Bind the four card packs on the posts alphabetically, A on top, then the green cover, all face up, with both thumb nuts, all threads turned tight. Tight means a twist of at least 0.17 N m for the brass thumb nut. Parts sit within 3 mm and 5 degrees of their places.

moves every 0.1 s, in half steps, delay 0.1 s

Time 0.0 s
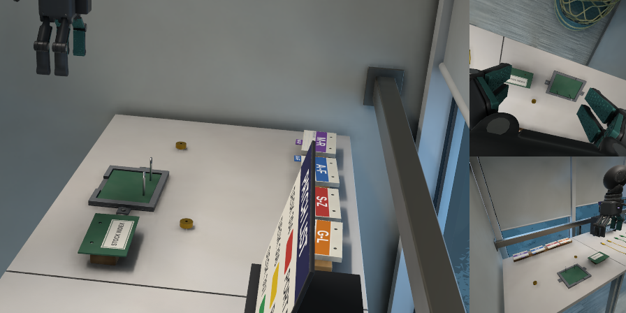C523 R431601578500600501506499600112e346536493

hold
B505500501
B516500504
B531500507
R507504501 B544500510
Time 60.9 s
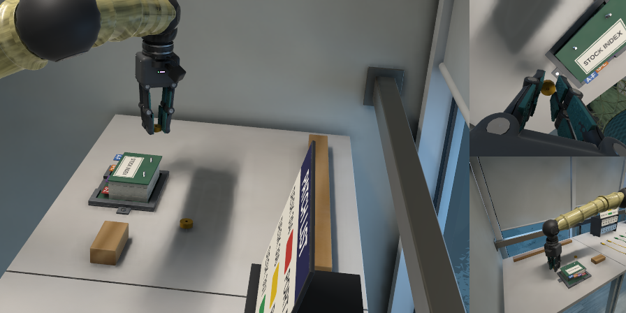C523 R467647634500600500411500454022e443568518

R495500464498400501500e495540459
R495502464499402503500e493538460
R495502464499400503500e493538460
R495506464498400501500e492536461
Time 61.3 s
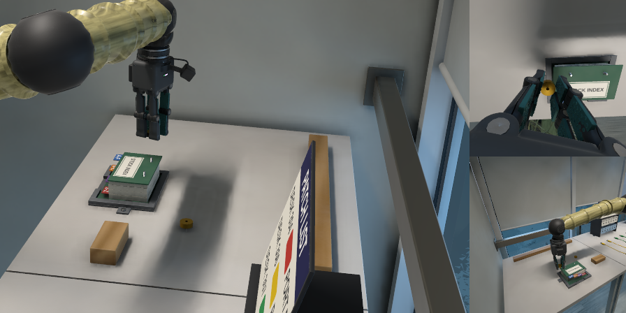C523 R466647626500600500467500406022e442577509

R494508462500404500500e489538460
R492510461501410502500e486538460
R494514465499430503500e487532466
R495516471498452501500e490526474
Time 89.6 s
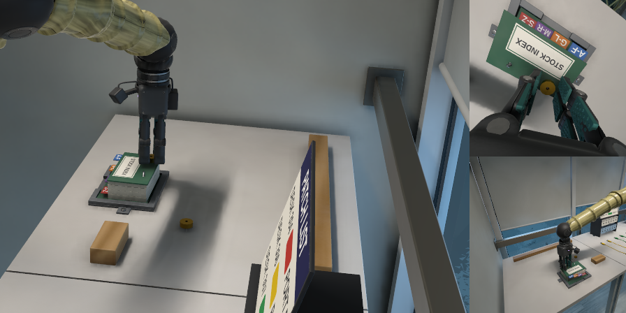C523 R467655615500600500478500597031e429557509

R498500501498396501500
R499498503501394502500e513540483
R501500502501394502500
R502502499498396501500e514536488
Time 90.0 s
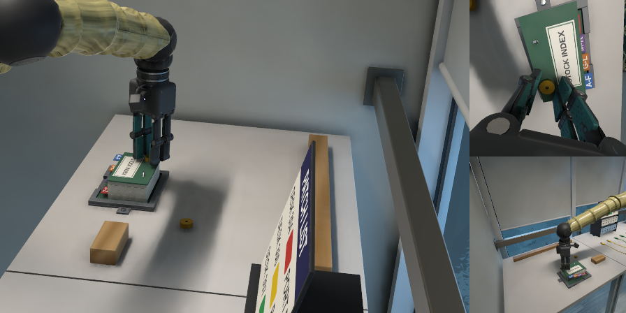C523 R467655616500600500415500552031e432565505

R498500501498396501500
R498500501501394502500e511536487
R500500500501396502500e511538487
R500502500500396500500
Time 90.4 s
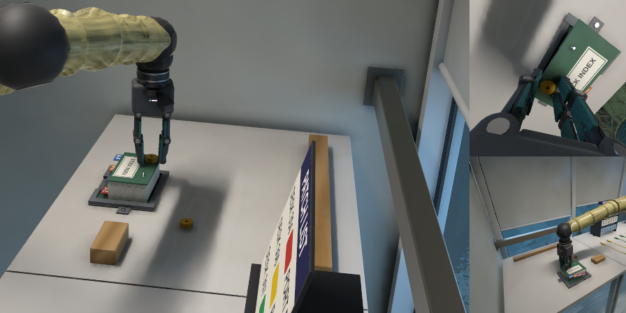C523 R467655615500600500403500475031e435572502

R499500503500394500500e509530492
R498498501498394501500
R500502500499396503500e509532492
R500500500501396502500
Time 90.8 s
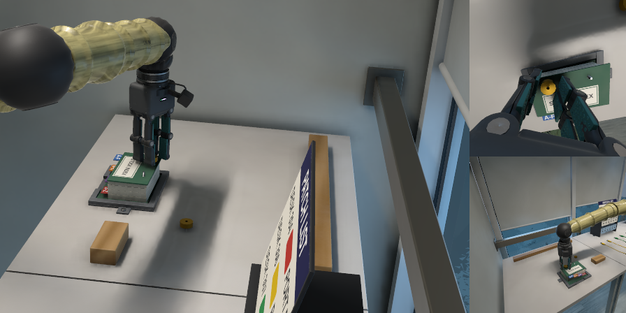C523 R467655615500600500450500413031e437579501

R500500500501402502500e508530493
R498500501500420500500
R501502502500448500481
R501500502500476500500
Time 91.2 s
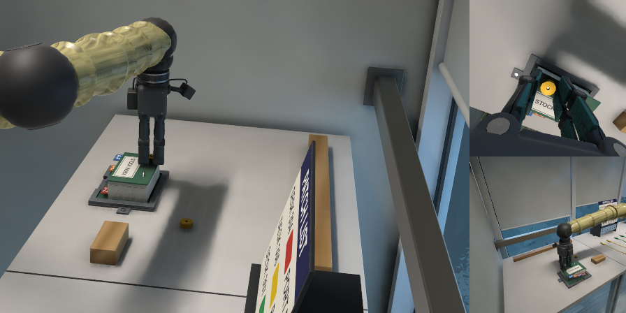C523 R467655615500600500513500401031e439585499

hold
R498500501
hold
hold
R498500501500542500500e499494503
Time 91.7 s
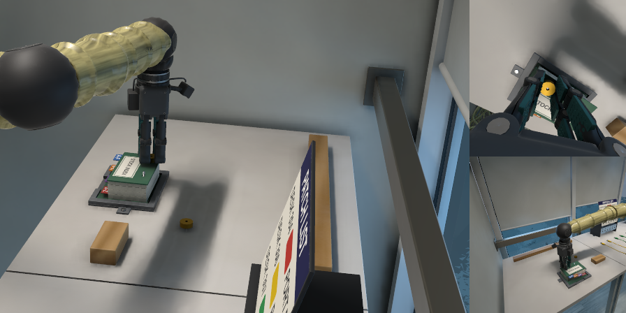C523 R467655615500600500519500402021e439585499

R498500501500586500500
R500500500499600498500e494476506
R500500500499600498500
R500500500499602498500e492474507
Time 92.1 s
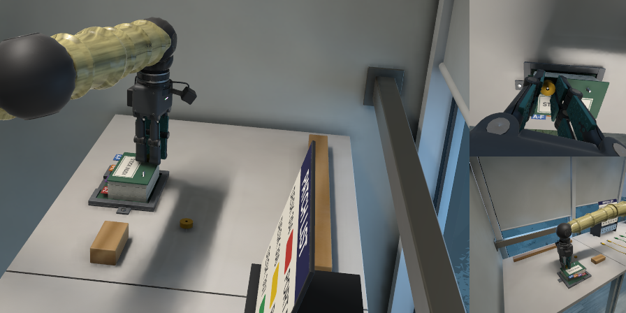C523 R467655615500600500461500408021e438582500

R500500500499602498500
R500500500499602498500e492472507
R500500500499604498500
R500500500499602498500e491470508
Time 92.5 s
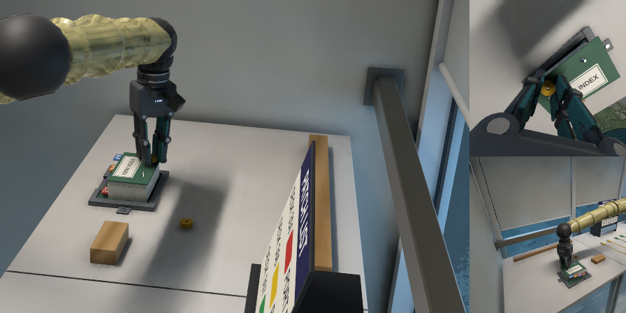C523 R467655615500600500412500453021e436576502

R500500500499600498500
R500500500501602497500e490470510
R501500502501602497500
R501498502499602498500e489466513
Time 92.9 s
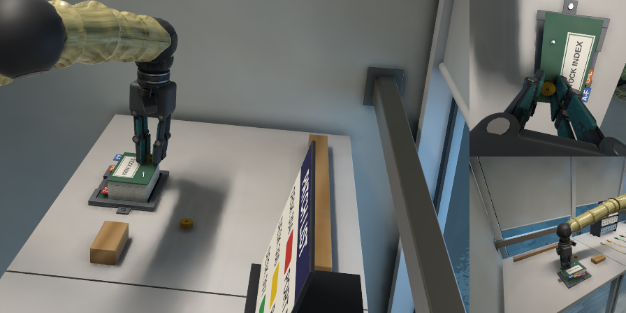C523 R467655615499600500407499537021e434569503

R501498502499602498500
R500498500499602498500e487464517
R500498500498596497500
R500498500499574498500e490470515
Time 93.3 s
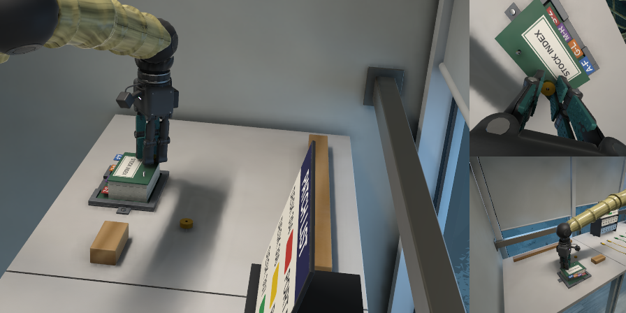C523 R467655615499600500459499591021e431561507

R500498500499552498500
R500498500499540498500e494484510
R500498500499536498500
R500498500499536498500
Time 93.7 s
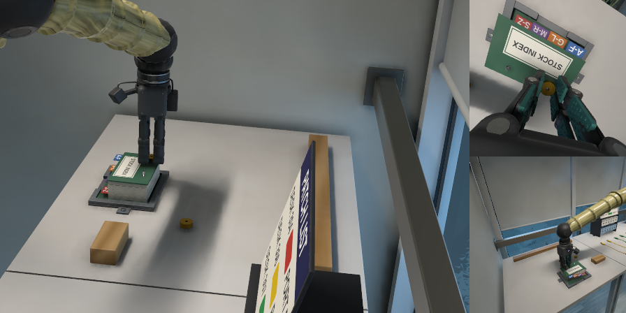C523 R467655615499600501497499600021e429556509

R500498500497536499500e495484512
R500498500497536499500
R500498500499536498500
R500498500499536498500
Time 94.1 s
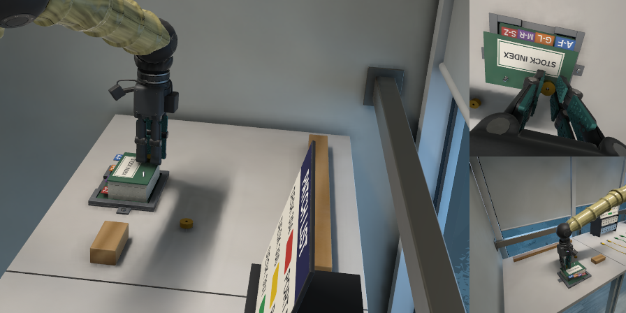C523 R467655615500600500524500597021e428553511

R500498500499536498500e494486510
R500498500500528500500
R500498500500518500500
R500498500499514498500
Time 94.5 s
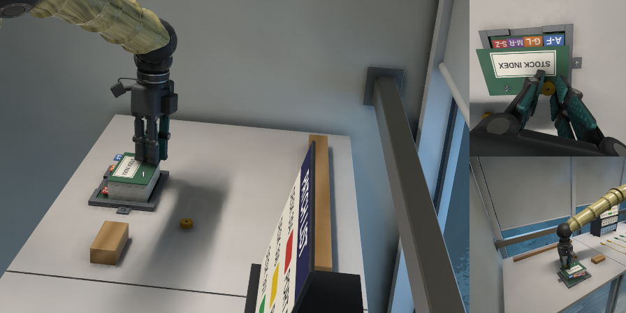C523 R467655615500600500545500589021e427550512

R500498500499512498500
R500498500500512500500
R500498500498514501500
R500498500498514501500
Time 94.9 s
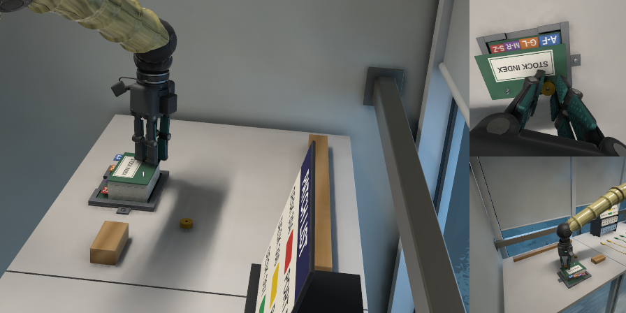C523 R467655615500600500553500585021e426549513

R500500500500496500500
hold
hold
hold
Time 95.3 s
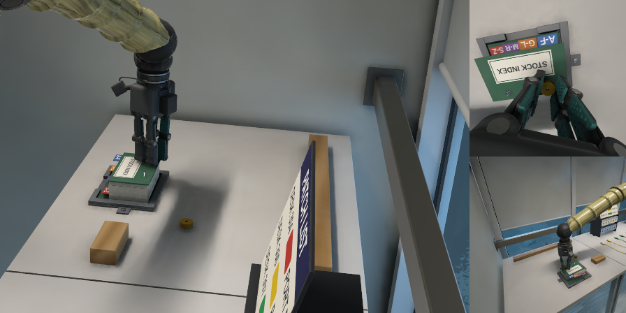C523 R467655615500600500553500585021e426548514

hold
R500498500500514500500
R500498500499528498500e494488506
R501498502499534498500
R501496502500536500500
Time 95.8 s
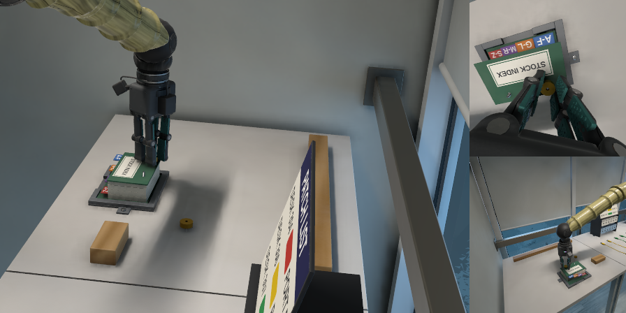C523 R467655615500600500563500578021e425547515

R500496500500538500500
R500496500499538498500e490482510
R500496500499536498500
R500496500500536500500
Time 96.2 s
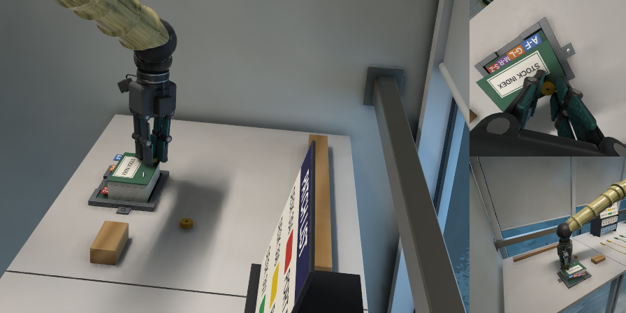C523 R467655615500600500581500559021e424544517

R500496500500538500500
R500496500500534500500e493484511
R500496500500522500500
hold
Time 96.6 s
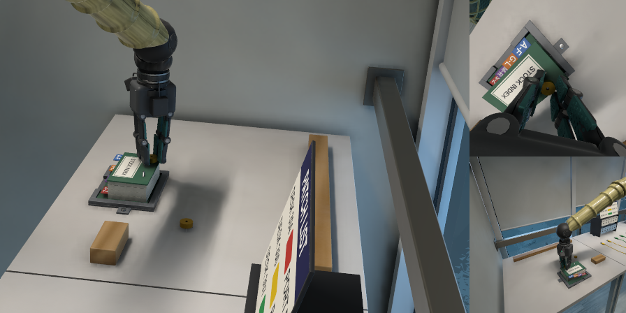C523 R467655615500600500592500538021e422540520

hold
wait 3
R499494503
hold
hold
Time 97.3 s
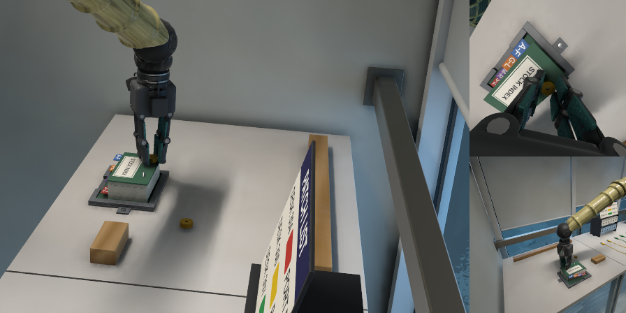C523 R467655615500600500593500536021e422540520

R500496500
hold
R500496500500508500500
R500498500500522500500
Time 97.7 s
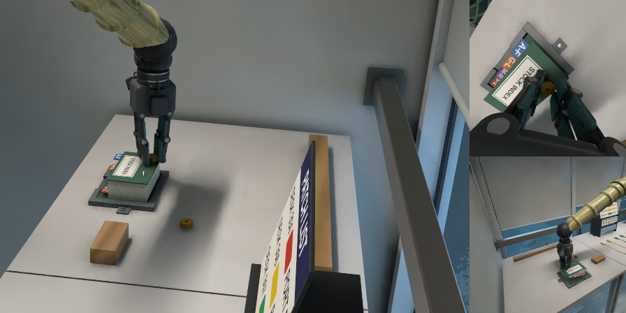C523 R467655615500600500593500536021e422539520

R501496502500532500500e492484514
R501496502499532498500
R500496500499532498500e490484515
R501496502500534500500
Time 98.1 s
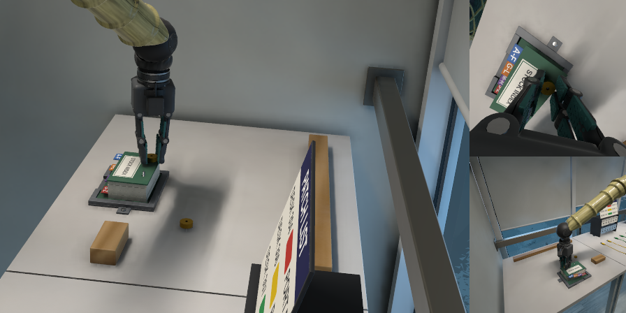C523 R467655615500600500598500521021e420536523

R501498502500526500500
R500498500500514500500
hold
hold
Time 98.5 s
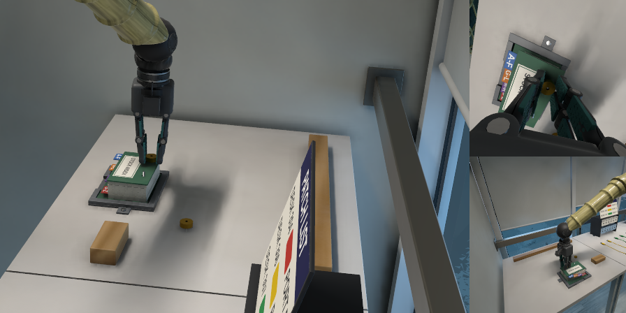C523 R467655615500600500600500502021e419534525

hold
R501498502499504498515
R501494502
R501476497500496500500
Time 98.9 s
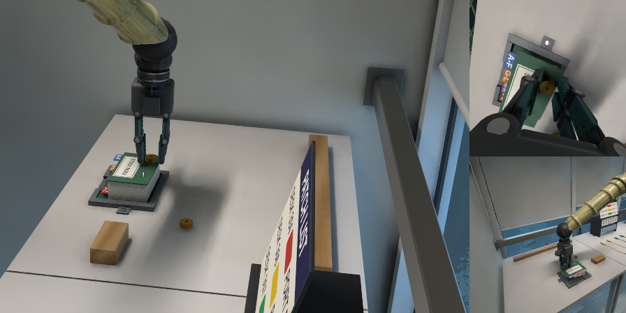C523 R467655615500600500600500501036e419534525

R502460492500480500500e487506468
R509466476500448500500e496530445
R518486462499418503505e508552429
R523498455499404503500e513564426
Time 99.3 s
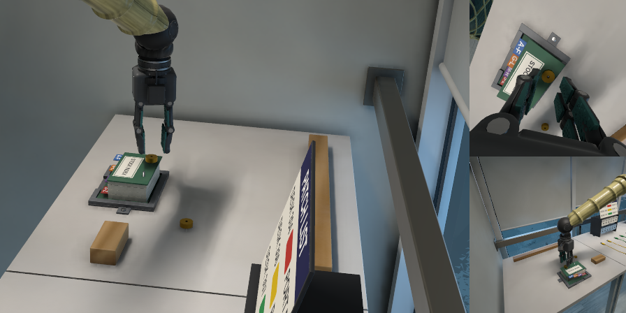C523 R469648612501600500596500528039e417536519

R522500453498400501500e511564430
R521500456500402500500e506560437
R519500457500402500504e502556443
R519502457498404501500e502552451
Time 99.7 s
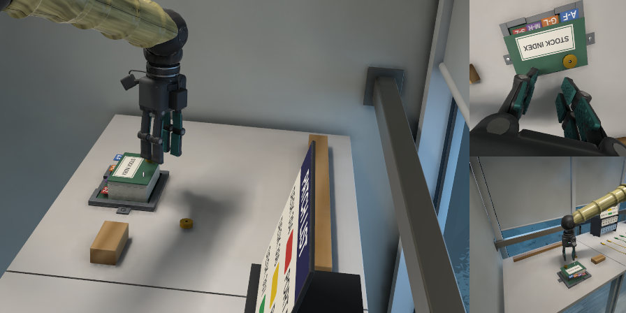C523 R473648602500600500551499586044e419550503

R521500456498404501500e499552454
R522502458498404501503e497550458
R521502456498402501505e495548459
R522506453498404501500e495548459
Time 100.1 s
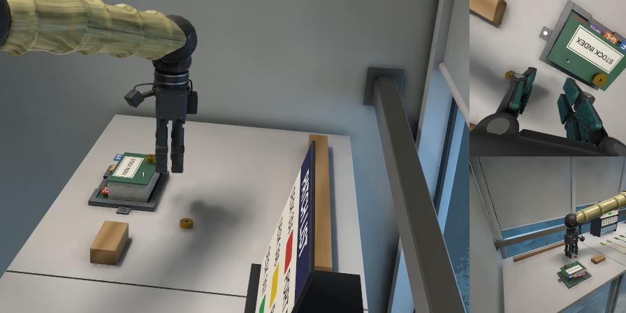C523 R478648592500600500480500598050e418561493

R524512449500408500500e492546461
R527524446500412500500e490548462
R529538438498418501500e490552462
R526542441498438501500e491546468
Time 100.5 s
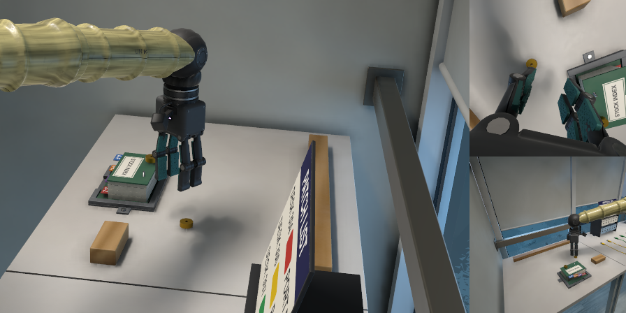C523 R484652580500600500423500564050e417572484

R519540457500466500500
R512526477500486500500
R504512491
hold
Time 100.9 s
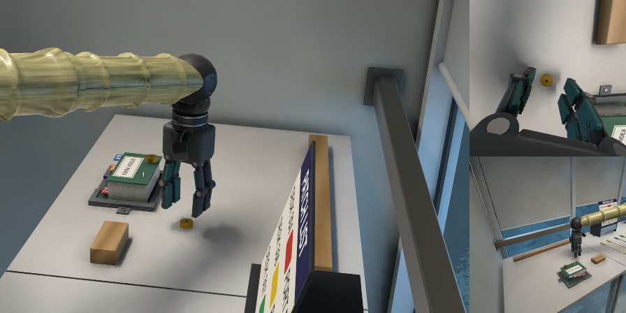C523 R488660572500600500410500544050e415580478

hold
hold
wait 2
R499500503
hold
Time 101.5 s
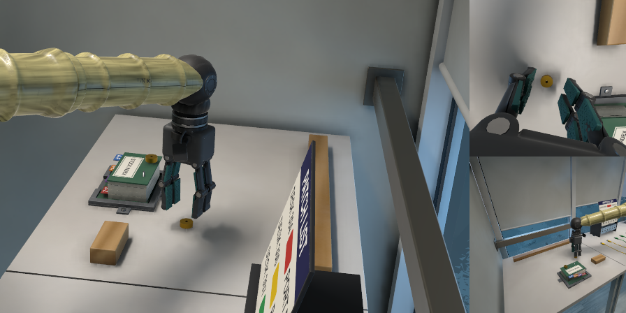C523 R488660572500600500410500544050e415580478

hold
hold
R501518502500500500491
R502536503500500500486
R501540502
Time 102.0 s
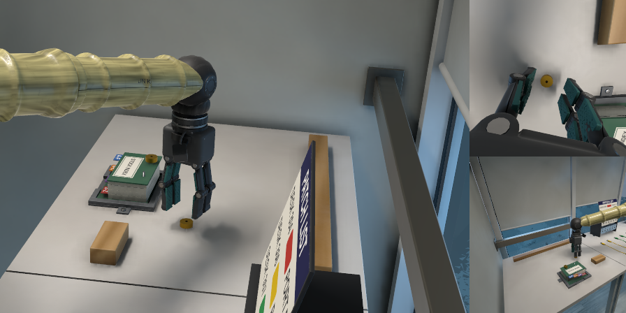C523 R488661572500600500410500544047e416580479

R500530500e508516498
R500516500
hold
hold
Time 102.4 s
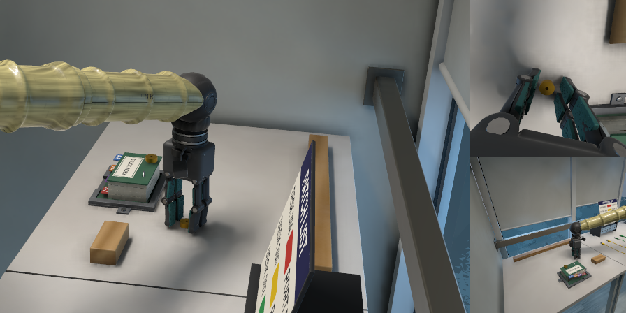C523 R488668572500600500410500544036e417583479

R499498503500500500481
hold
hold
hold
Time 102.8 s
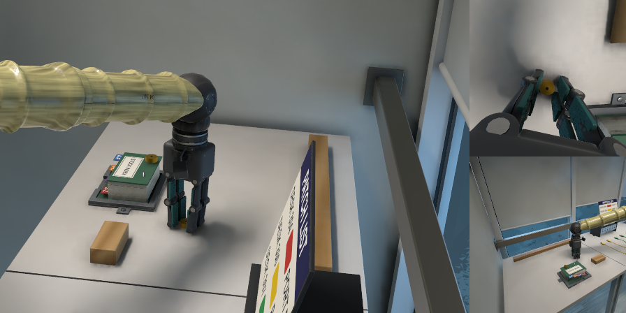C523 R488668572500600500410500544022e418583479

hold
hold
R500476500
R500452500
R499426503499498498500e484476500
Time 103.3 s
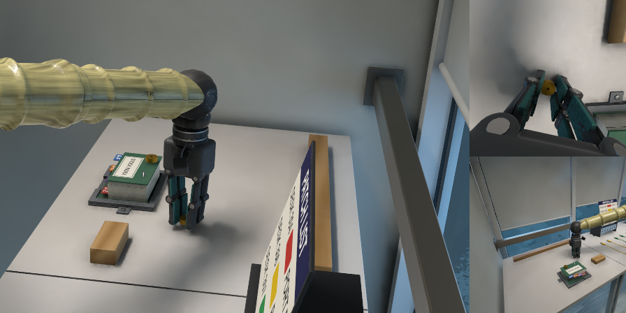C523 R488665572500600500410500544022e417582479

R496414505500490500500e485474502
R486426512498458501500e489480501
R476450523498426501500e498494501
R473476529499412503500e506504503
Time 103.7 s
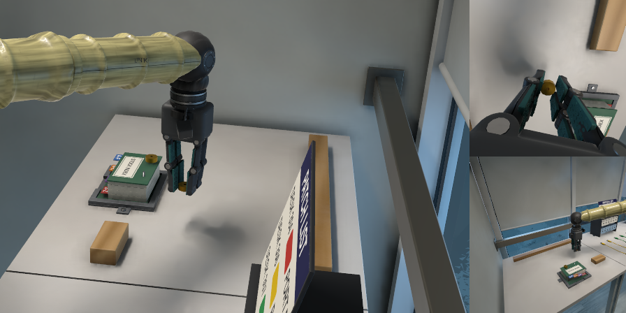C523 R486649574501600500403501523022e414577479

R470490528501408502500e504508500
R470498528501408502500e507512501
R470500528500406500500e511514503
R471500530500406500500e511510503
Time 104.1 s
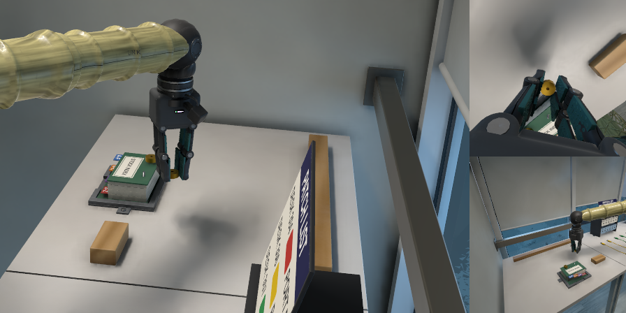C523 R479647580500600500411500455022e415578479

R470500528499408503500e511510503
R470500528499408503500e512510505
R472502527501408502500e512512505
R470502528501408502500e512512505
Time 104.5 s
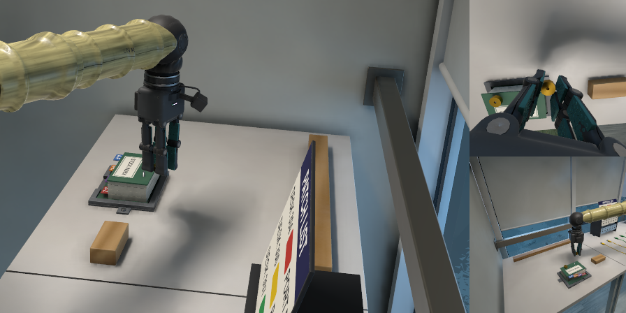C523 R473647586500600500461500408022e418581480

R468504529501408502500e514510508
R468506532500410500500e517512509
R468510532500416500500e518512511
R470514528501434502500e518514511
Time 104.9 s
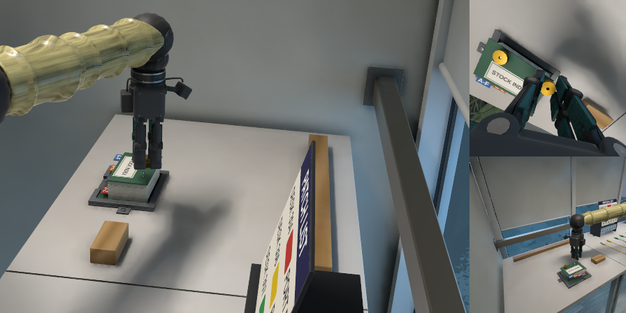C523 R466648593501600500529500404022e421583481

R478516522501458502500
R486512512500480500500
hold
hold
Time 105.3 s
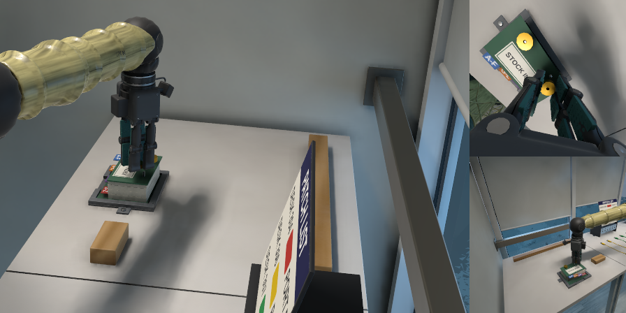C523 R462651597501600500554500416022e423585483

hold
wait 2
R504500502
R506500503
R509500504
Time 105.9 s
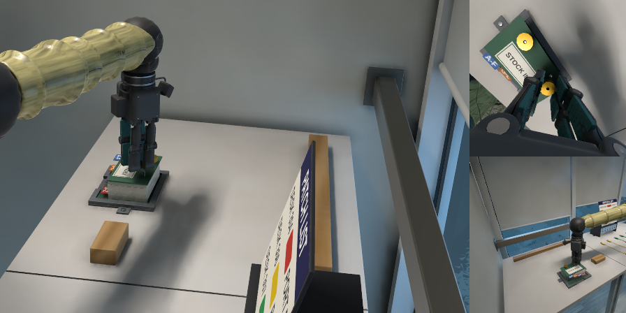C523 R462651597501600500553500415022e424585483

R510502506
R508504507
R506504506
R505504504
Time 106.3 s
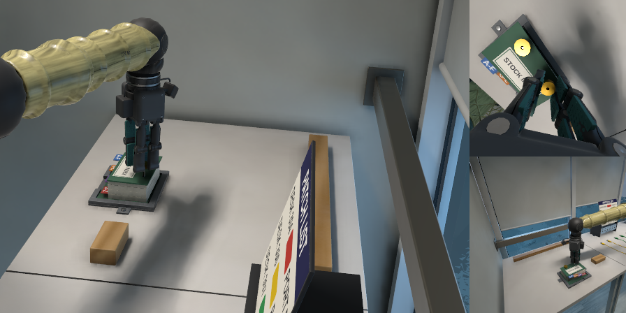C523 R464651598500600500553500415022e425585484

R503504501
R503506501
R500506500
R498506501
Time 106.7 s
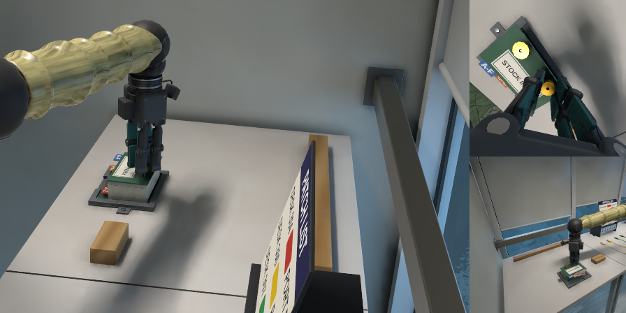C523 R465653598500600500553500415022e426585485

R498508501
R500510500
R500508500
hold
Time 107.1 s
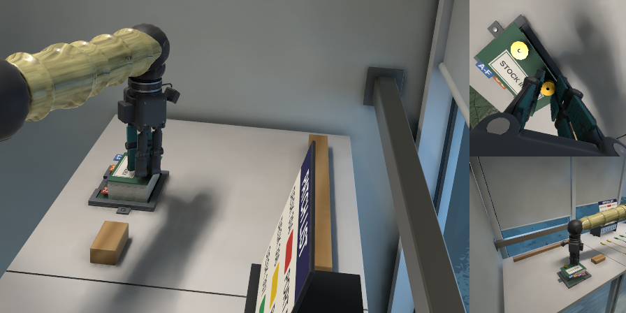C523 R465654598501600500553500415022e426586485

R500500500
hold
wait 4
R498500501500524500500
R498502501500550500500
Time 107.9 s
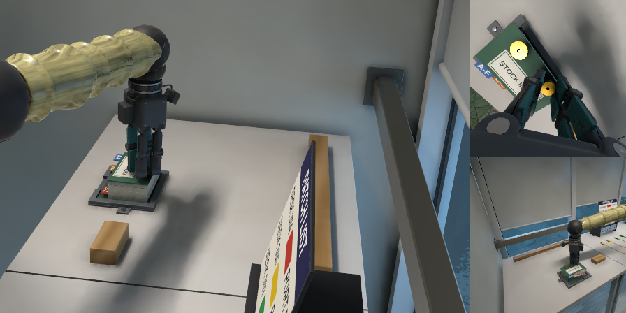C523 R465655598500600500553500415022e426586485

R498502501500574500500e498486505
R498502501500594500500
R500502500500604500500e495478507
R500502500500606500500e495480507
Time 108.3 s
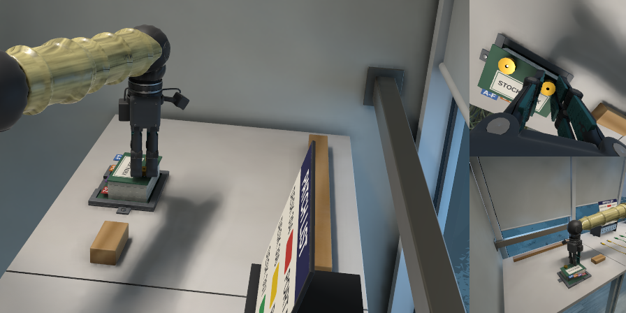C523 R465655598500600500503500400022e425582486

R500502500499606498500e494480506
R500502500499606498500
R500502500499606498500e493474508
R500500500499606498500
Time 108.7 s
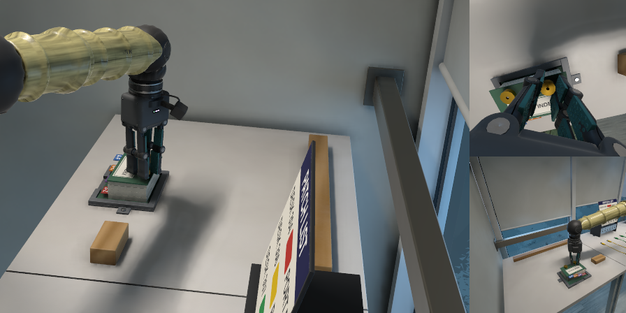C523 R465655598500600500431500428022e424577487

R500500500499604498500e493474508
R500500500499606498500
R500500500499606498500e493472511
R500500500499606498500
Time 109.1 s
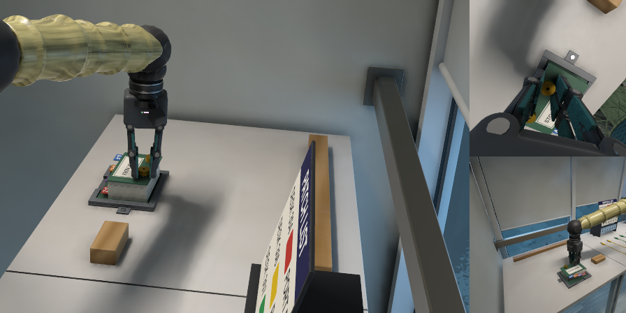C523 R465655598499600500400499500022e422571489

R500500500499606498500e491468512
R500500500499606498500
R500500500499606498500e491466517
R500500500499604498500e491468517
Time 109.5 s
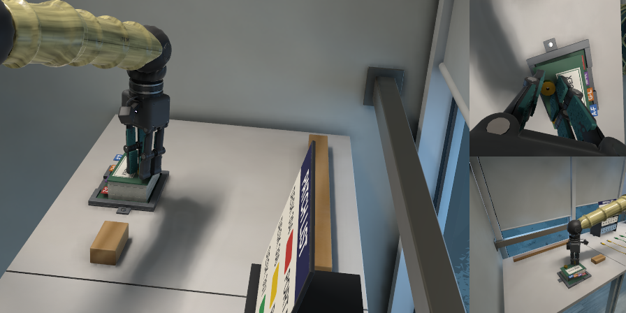C523 R465655598499600501430499572022e420564492

R500500500499604498500e489464520
R500500500497604499500e489460525
R500500500497606499500e489460525
R500500500497606499500
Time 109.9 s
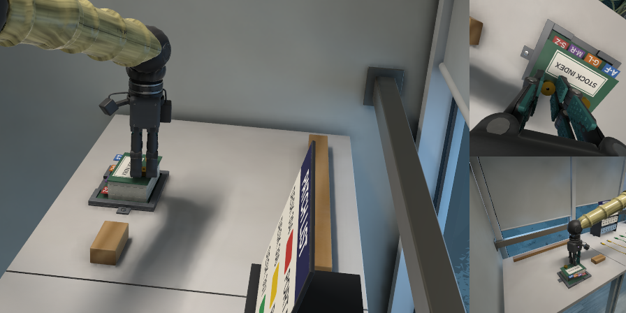C523 R465655598499600501502499600022e417557495

R500500500497606499500e487454530
R500500500497608499500
R500500500499610498500e484450537
R500500500499610498500e482450540
